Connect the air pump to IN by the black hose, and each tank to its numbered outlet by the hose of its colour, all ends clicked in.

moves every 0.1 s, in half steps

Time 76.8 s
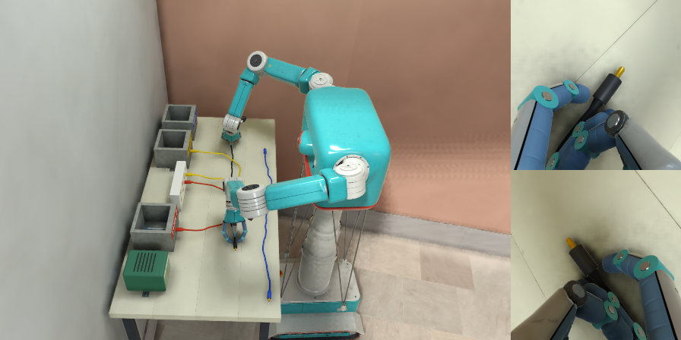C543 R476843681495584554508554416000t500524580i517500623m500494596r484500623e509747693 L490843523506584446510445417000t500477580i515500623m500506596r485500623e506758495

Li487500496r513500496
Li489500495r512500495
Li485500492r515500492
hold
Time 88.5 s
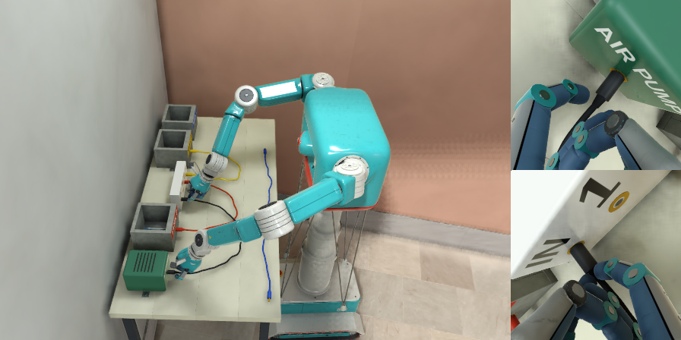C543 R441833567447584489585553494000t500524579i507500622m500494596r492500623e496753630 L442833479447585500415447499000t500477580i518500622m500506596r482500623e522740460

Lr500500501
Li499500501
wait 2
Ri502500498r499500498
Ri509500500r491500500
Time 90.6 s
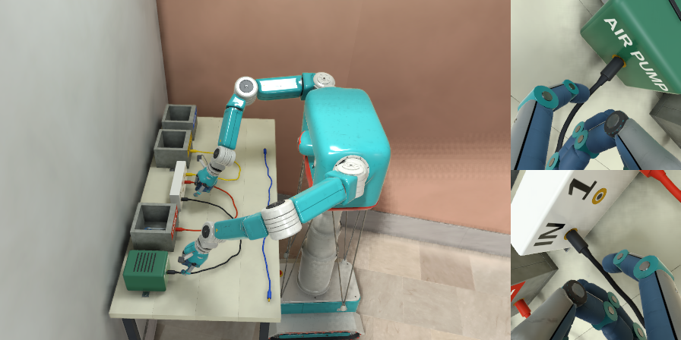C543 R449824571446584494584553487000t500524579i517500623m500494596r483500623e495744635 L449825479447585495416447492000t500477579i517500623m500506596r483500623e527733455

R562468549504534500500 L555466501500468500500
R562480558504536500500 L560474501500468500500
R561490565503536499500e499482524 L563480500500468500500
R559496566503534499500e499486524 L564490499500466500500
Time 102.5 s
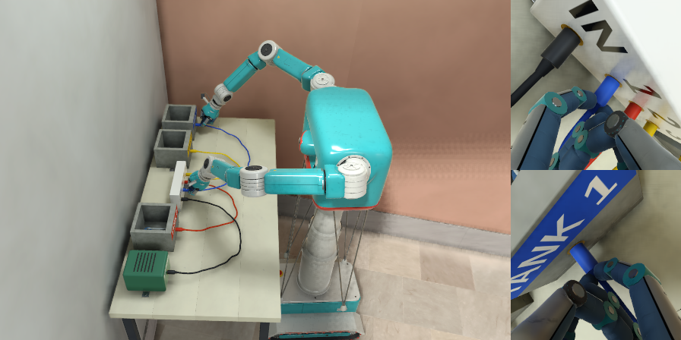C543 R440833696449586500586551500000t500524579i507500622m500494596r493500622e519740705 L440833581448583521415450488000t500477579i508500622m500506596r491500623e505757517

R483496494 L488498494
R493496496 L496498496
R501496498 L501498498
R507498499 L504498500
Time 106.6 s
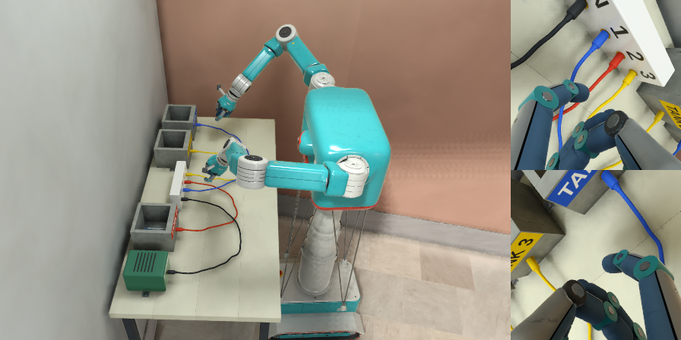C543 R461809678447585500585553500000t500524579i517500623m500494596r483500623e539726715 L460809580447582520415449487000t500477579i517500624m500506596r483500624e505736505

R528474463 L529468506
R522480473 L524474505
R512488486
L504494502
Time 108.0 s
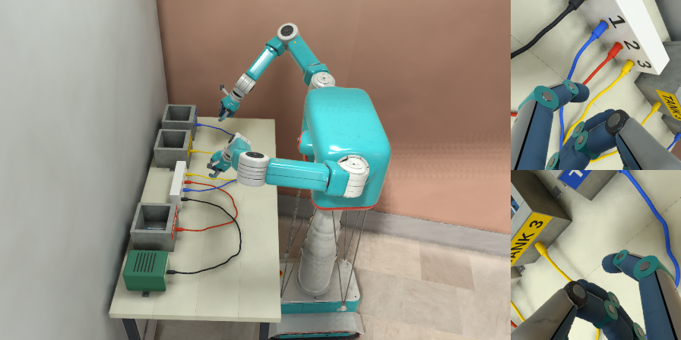C543 R465806674447585500585553500000t500524580i517500623m500494596r483500623e540724716 L463806581447583520415449487000t500477579i517500624m500506596r483500624e505732505

hold
hold
hold
hold
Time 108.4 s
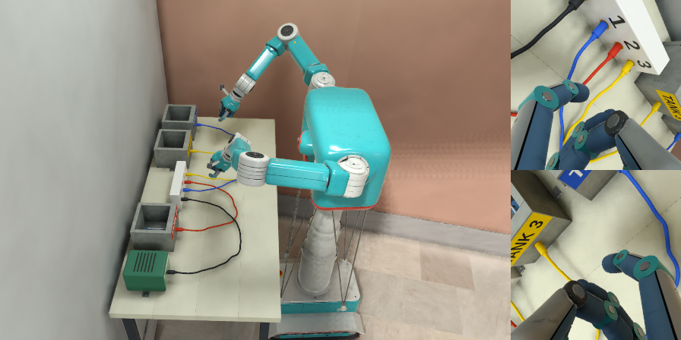C543 R465806674447585500585553500000t500524580i517500623m500494596r483500623e540724716 L463806581447583520415449487000t500477579i517500624m500506596r483500624e505732505

done
